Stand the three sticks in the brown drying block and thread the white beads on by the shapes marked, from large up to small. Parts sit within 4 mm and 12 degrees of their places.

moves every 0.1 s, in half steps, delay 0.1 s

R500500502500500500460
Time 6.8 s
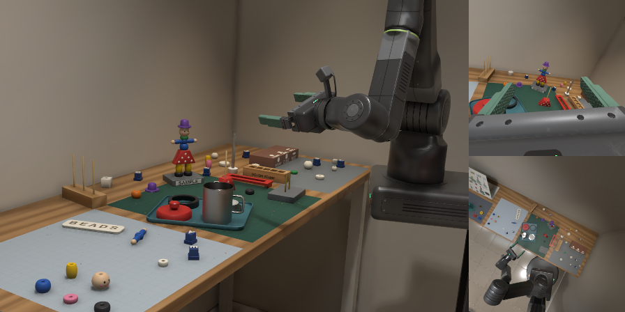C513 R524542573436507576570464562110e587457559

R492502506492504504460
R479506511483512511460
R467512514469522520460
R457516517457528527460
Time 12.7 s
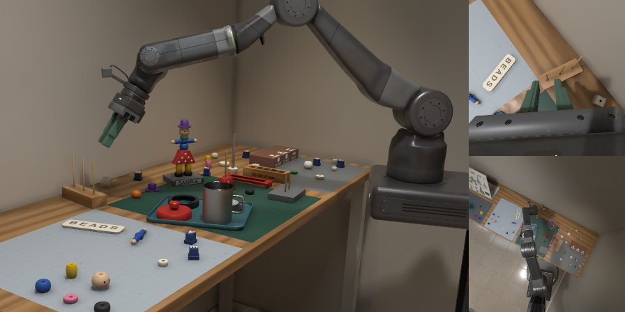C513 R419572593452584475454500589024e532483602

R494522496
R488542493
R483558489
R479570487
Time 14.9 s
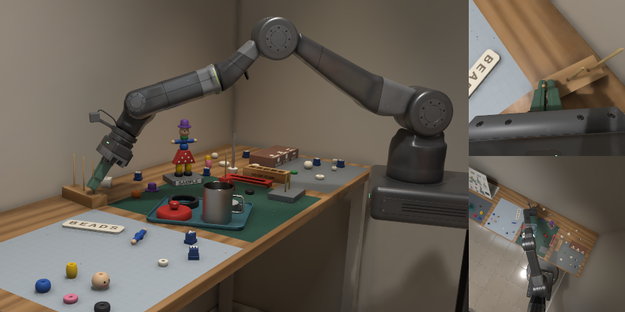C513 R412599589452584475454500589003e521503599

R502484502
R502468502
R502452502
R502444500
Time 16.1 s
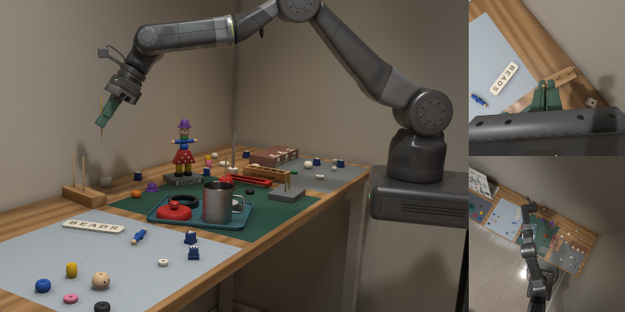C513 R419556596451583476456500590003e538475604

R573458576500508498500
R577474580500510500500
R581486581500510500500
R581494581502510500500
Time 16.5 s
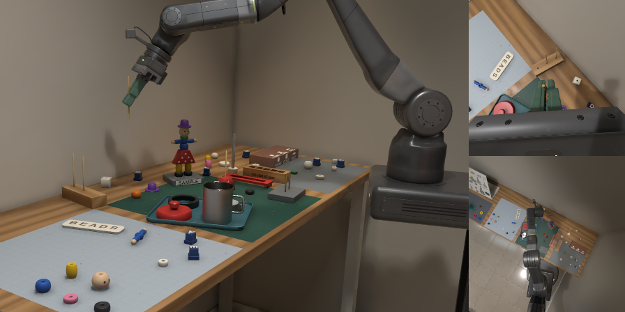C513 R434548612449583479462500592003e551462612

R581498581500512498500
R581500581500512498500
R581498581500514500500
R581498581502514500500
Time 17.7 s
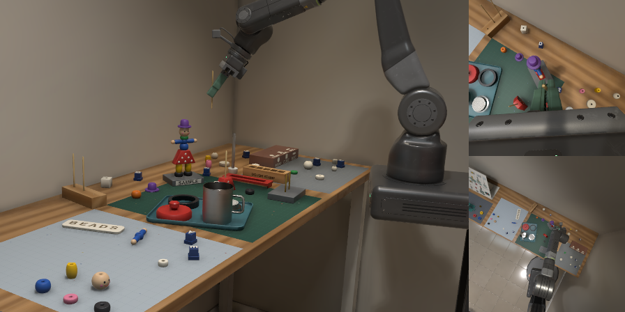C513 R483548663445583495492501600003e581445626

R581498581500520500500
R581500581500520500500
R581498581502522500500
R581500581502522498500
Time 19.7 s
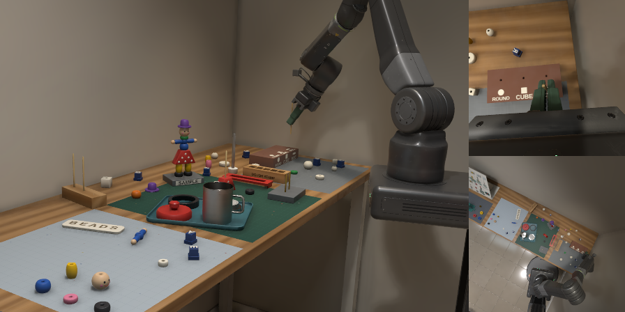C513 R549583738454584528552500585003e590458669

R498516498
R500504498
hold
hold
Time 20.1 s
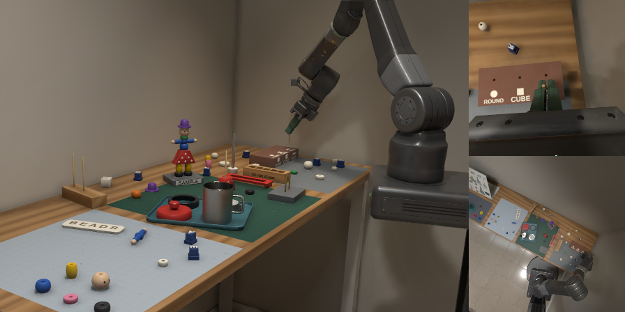C513 R549587738454584529552500585003e589459671

hold
hold
R500498496
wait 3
R490502505
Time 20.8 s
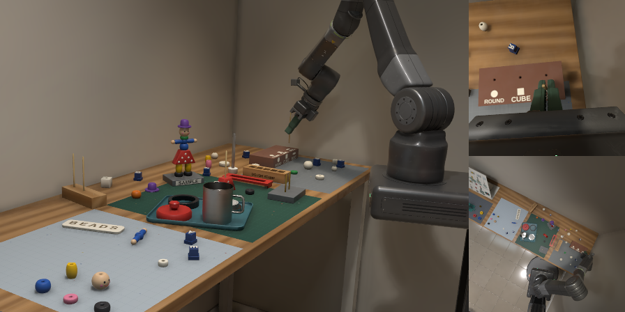C513 R548587738454584529552500585003e589459671

R478506509500500502500
R471512514
R469514514
R475512511502500502500
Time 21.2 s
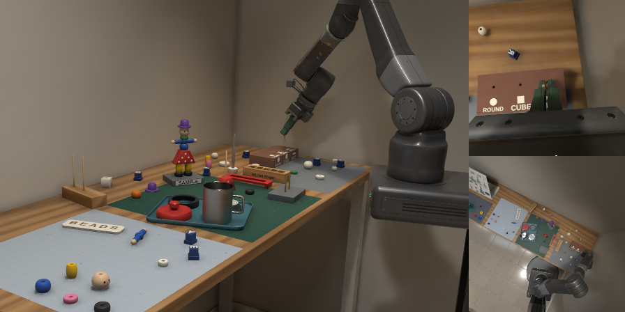C513 R543589741453584528552500585003e585463673

R484510507
R492508502
R498508500
R500510498
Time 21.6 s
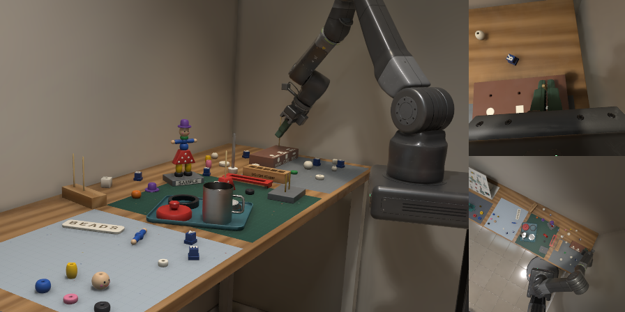C513 R540591742452583529552500585003e584465675

R502514498
R502518498
R502520498
R500518498
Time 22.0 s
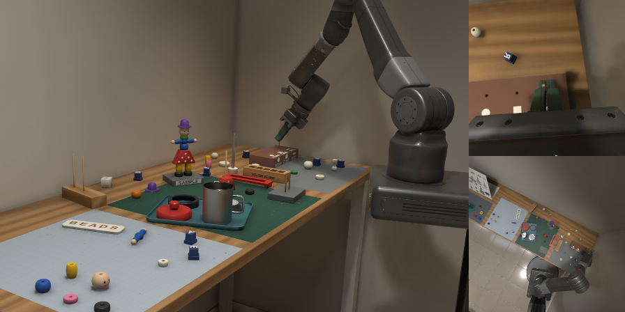C513 R540595743452583529552500585003e583466677

R500514498
hold
hold
hold
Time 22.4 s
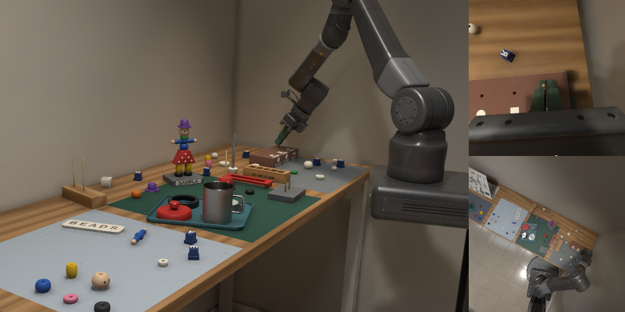C513 R540598743453583529552500585003e582468678

R502498496500500502519
hold
R500498498500498500500
hold
hold
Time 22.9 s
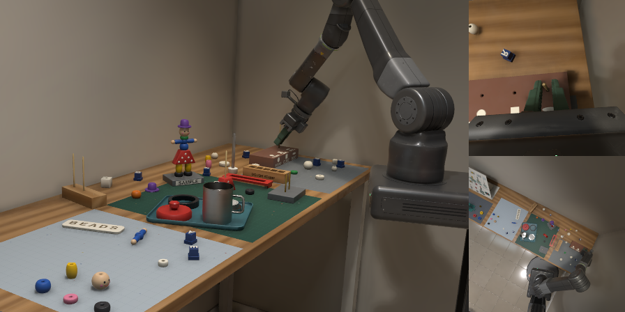C513 R540598742452583529552500586022e582468679

R502498498
hold
hold
hold
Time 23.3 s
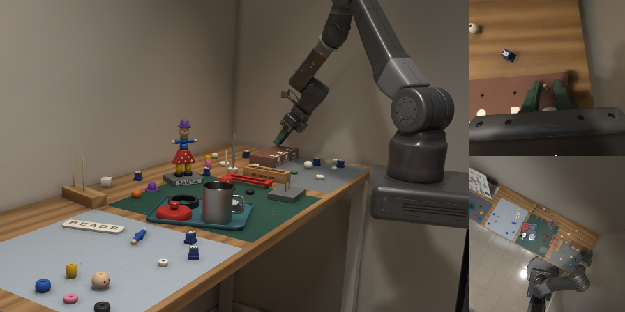C513 R540598742452583529552500586022e583468679

R506484496
R512464491
R521436485
R527414482500500500503
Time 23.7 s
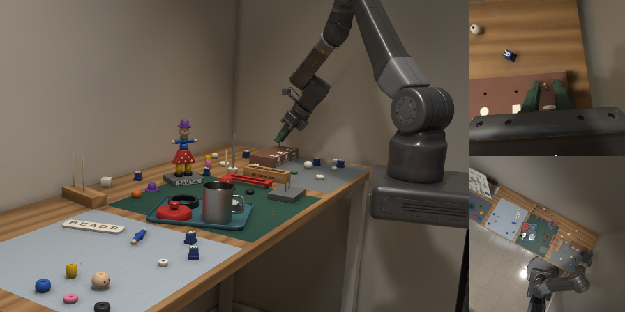C513 R542593741452583529552500586022e586463674

R521404487
R508412496500502500500
R492440502
R484470507500500500500
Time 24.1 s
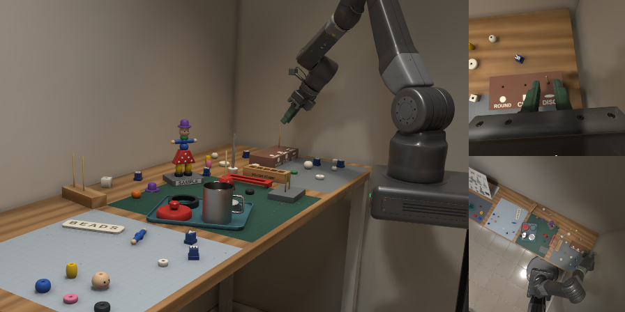C513 R545574740452583529552500585024e591454663

R488490507
hold
R500498498
hold
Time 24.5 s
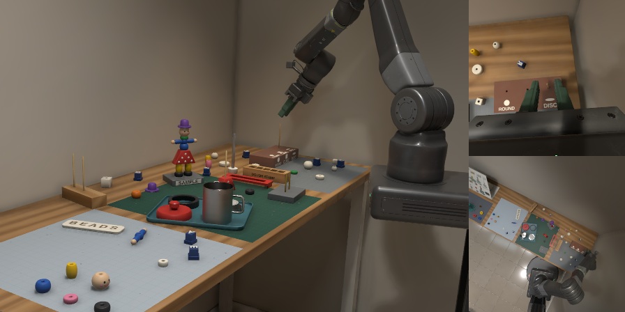C513 R543572741452583529552500585025e591454663

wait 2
B500503500
B501512500
B502524500
B502537500
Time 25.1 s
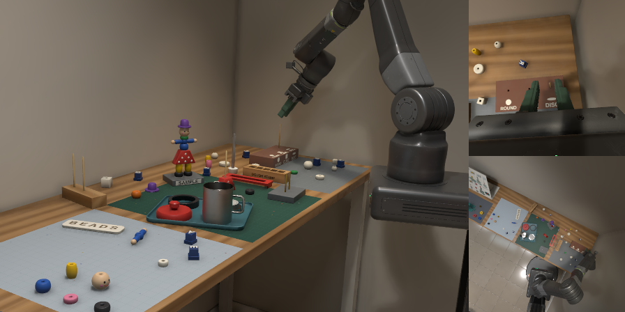C513 R542572738452583529552501585025e590454662

B503548500
B503556500
R500498498 B504561500
B504564500
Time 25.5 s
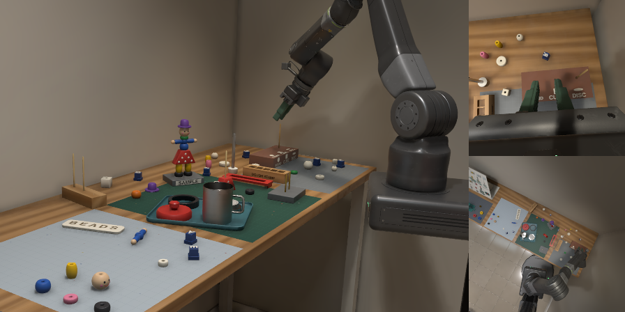C513 R535572714452583529552500585025e583454636

B504564500
B504561500
B503555500
B503547500
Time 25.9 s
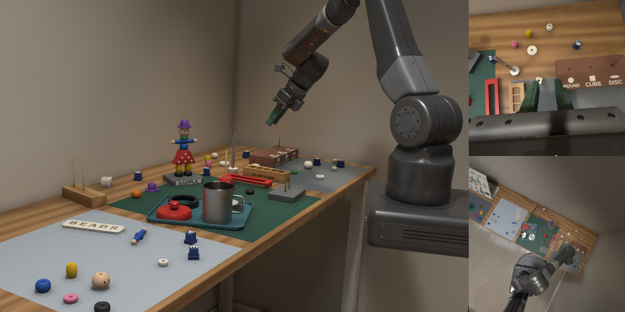C513 R528572691452583529552500585025e577454617

B502536500
B502525500
B501512500
hold
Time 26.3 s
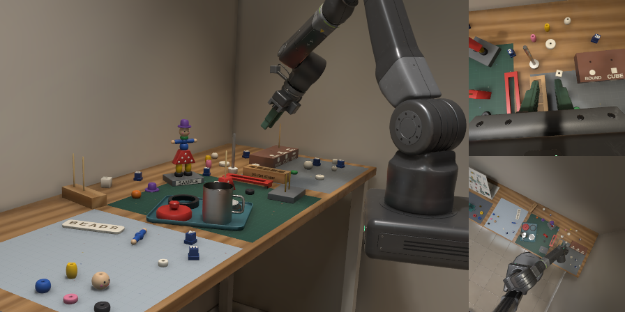C513 R524572677452583529552500585025e572454600

hold
hold
hold
R500482496
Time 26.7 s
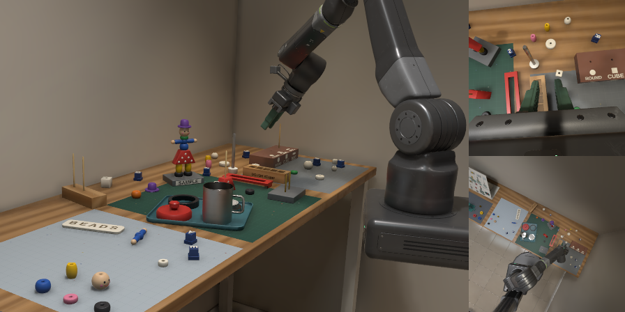C513 R525572678452583529552500585025e572454600

R500464496
R496438494
R487424487500498500500
R464436472500492500500
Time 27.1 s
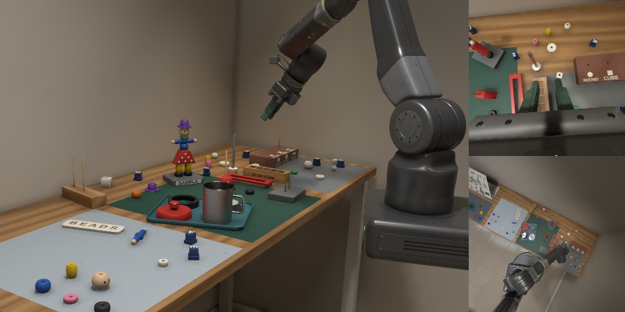C513 R523561677452583529552500586025e575450593

R441462455500486500500
R423484442500482500500
R414492435500482500500
R412498433500482500500
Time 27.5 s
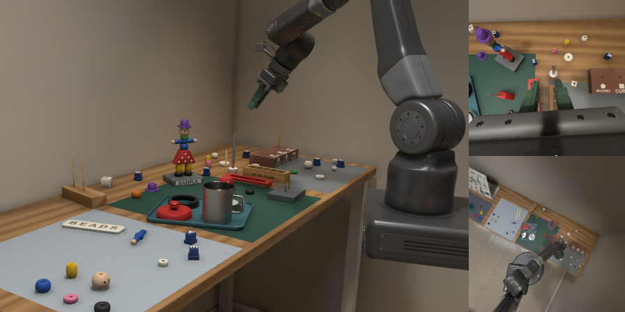C513 R508556665449583523541500591025e571448587

R414498433500482500500
R414500433500482500500
R414498433500482500500
R414498433500482500500
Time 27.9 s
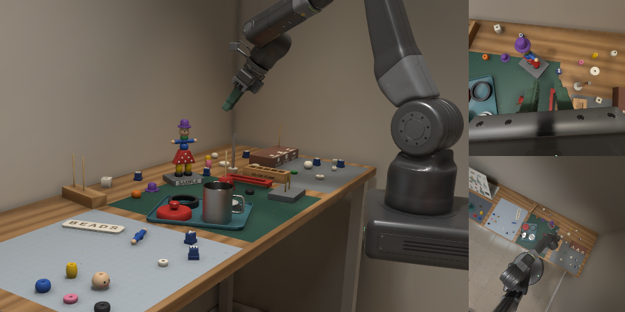C513 R491556653447583517530500595025e566449584

R414498433500482502500
R414498433500482502500
R414498435500484500500
R414498433500484500500
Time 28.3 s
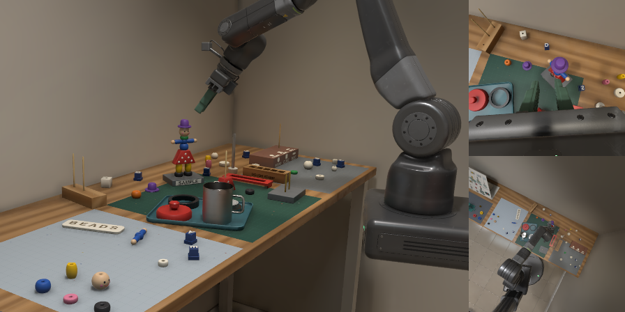C513 R470556637446583509516500599025e556452579

R414498433500484500500
R416496435500484500500
R416498435500486500500
R416498435500486502500
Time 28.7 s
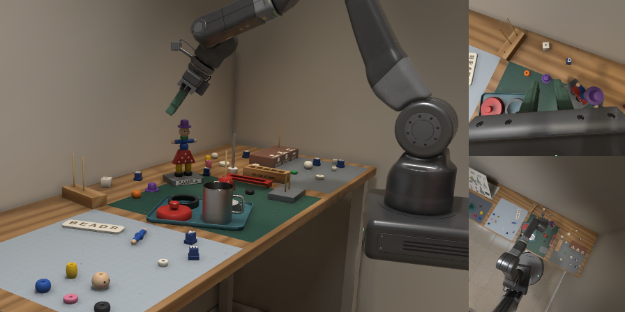C513 R454556625446584504506500600025e549455576

R416498433500486502500
R414498435500488500500
R414500435498488500500
R416502435500488502500
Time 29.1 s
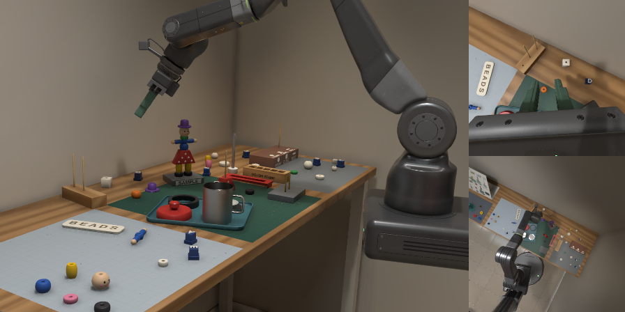C513 R433556609446584498495500600025e536462571

R418508439500488502500
R423530444500490500500
R433556456500492500500
R452572471
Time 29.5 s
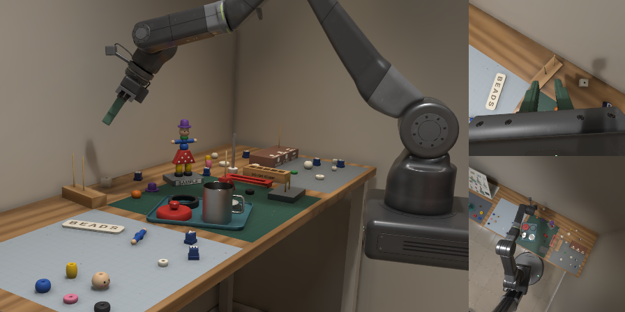C513 R418561598446584494489500599025e527469568

R471574486
R486558495
R494536498
R498514500
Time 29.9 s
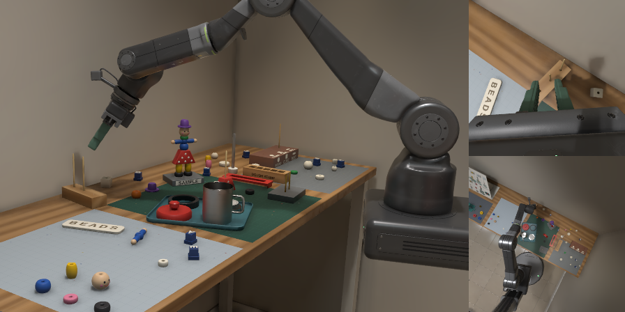C513 R411575595446584493487500599025e518479567

hold
R502498500
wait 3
R504498502
hold
hold
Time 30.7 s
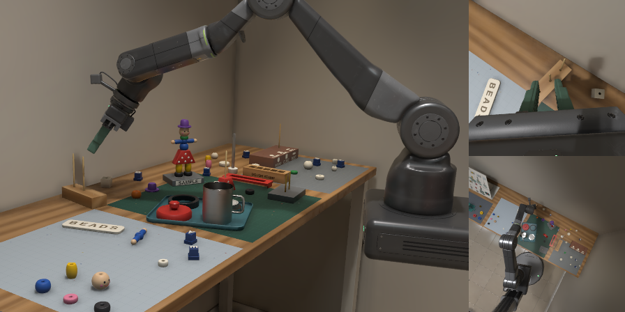C513 R411576596446584493487500599025e517480567

hold
R496512500
R488528501
R478552499
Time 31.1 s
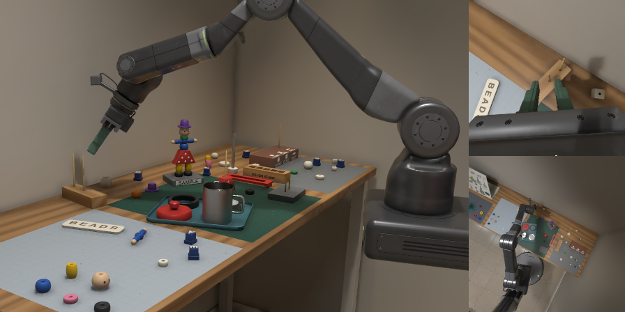C513 R410578596446584493487500599025e517481568

R472568500500498500491
R474574500
R480568501
R490550501
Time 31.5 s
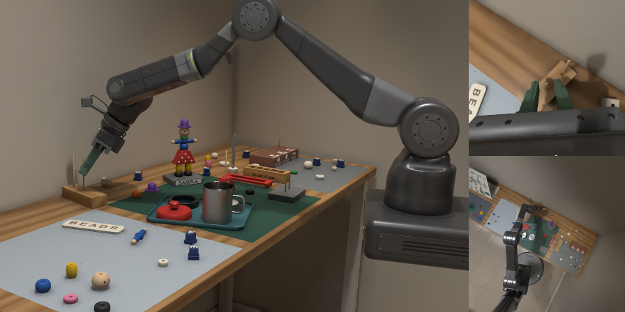C513 R405593596446584493487500599025e510492569

R498532500
R502512500
R502502500
hold
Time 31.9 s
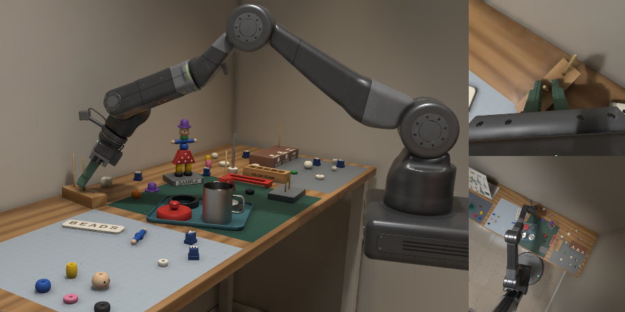C513 R404599596446584493487500599016e507498569

hold
hold
hold
R502498500500502500484
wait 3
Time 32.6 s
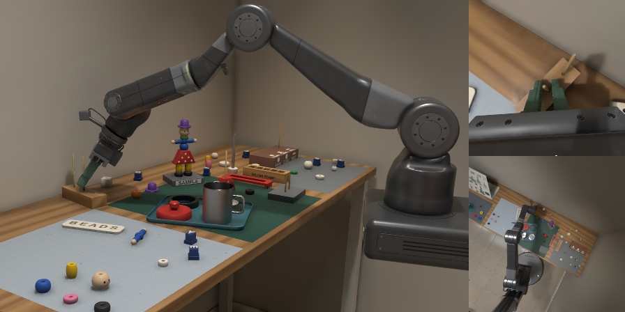C513 R404599596446584493487500599005e507498569

hold
hold
hold
hold
R502484500
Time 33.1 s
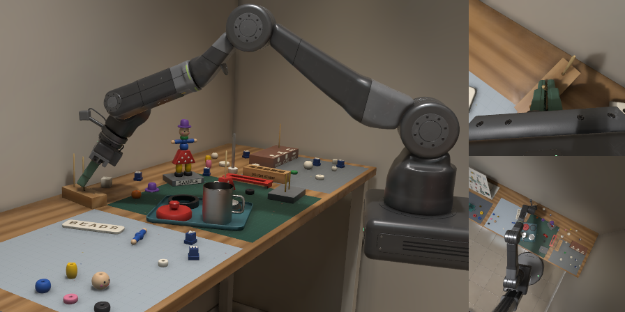C513 R404599596446584493487500599003e507498569

R502468500
R502452500
R502444500
R502426500500498500500
